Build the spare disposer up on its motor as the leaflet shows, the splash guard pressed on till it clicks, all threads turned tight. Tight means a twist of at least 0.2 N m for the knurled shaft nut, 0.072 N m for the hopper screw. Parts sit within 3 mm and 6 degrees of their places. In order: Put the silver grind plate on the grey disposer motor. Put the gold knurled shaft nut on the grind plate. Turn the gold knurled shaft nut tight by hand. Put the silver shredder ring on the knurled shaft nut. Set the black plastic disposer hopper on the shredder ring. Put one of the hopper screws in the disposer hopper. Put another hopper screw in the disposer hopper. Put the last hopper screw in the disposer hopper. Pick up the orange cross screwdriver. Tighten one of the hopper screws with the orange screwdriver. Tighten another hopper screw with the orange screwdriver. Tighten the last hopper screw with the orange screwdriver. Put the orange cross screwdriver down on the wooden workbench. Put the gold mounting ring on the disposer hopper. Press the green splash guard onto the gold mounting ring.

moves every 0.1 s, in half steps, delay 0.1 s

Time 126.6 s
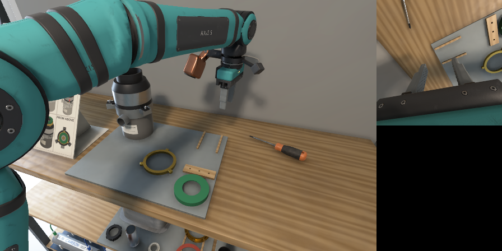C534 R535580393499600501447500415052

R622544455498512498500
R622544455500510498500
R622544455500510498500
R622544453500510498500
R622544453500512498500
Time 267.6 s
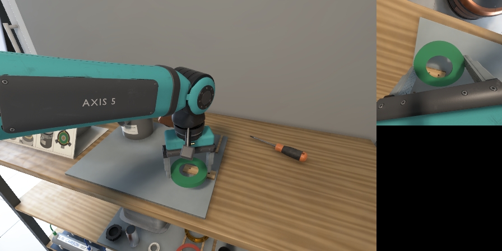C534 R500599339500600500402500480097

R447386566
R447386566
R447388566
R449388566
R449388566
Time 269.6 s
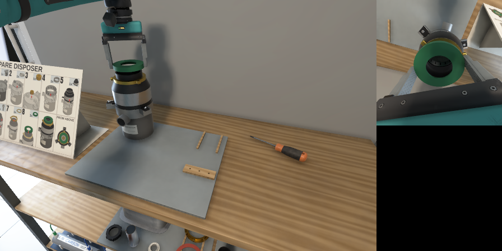C534 R450551407500600499402500480097

hold
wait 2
R500498498
R503498496
hold
hold
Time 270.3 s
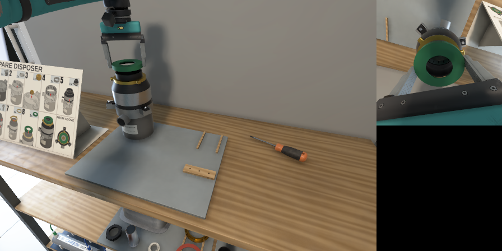C534 R449551407500600500402500480097

hold
hold
R498510498
R499522496
R499530496
R501530496
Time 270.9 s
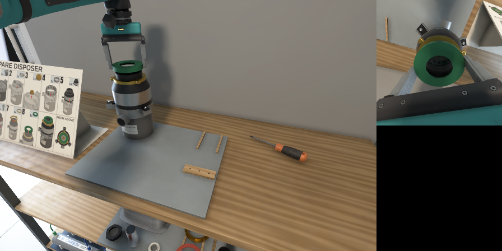C534 R449553407500600500402500480097

R500526498
R500522498
R500520498
R500522498
R500524498
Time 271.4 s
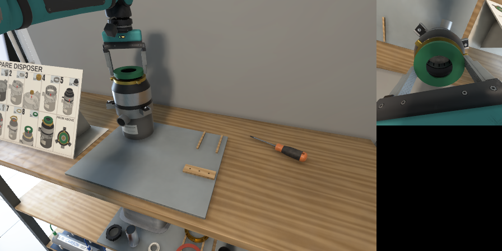C534 R449557407500600500402500480097

hold
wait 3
R500512498
R500504498
R500498498
R500492498
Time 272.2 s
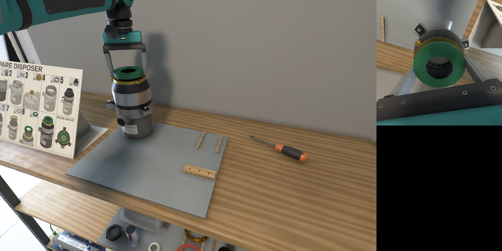C534 R449558407500600500402500479097

hold
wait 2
R501494496
R500496498500500500513
R500498498
R500498498
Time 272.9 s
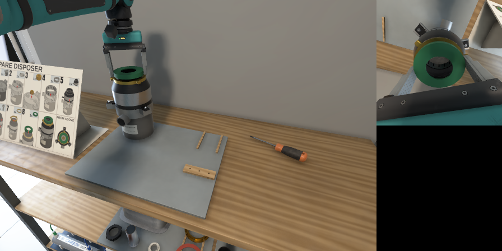C534 R449558407500600500402500479107

hold
R500492498
R500466498
R500434498
R499408496
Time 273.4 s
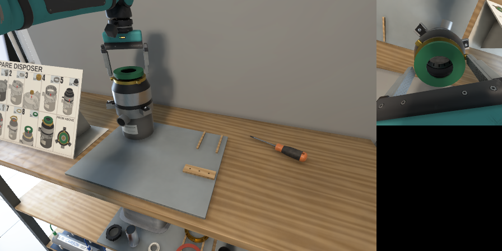C534 R449557407500600500402500479110

R499398496
R498396498
R500402498
R500430500
R500460498
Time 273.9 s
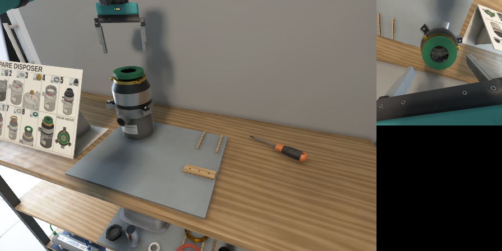C534 R449537407500600500402500479110

hold
hold
hold
hold
hold
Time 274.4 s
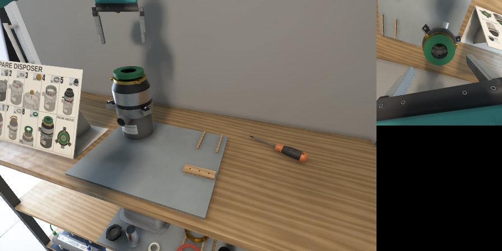C534 R449533407500600500402500479110

hold
hold
hold
hold
hold
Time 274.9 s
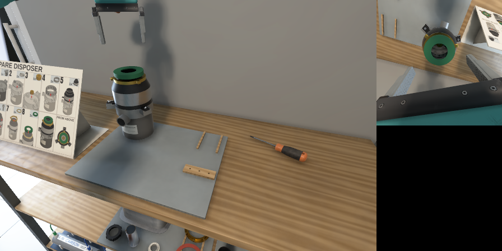C534 R449533407500600500402500479110

done
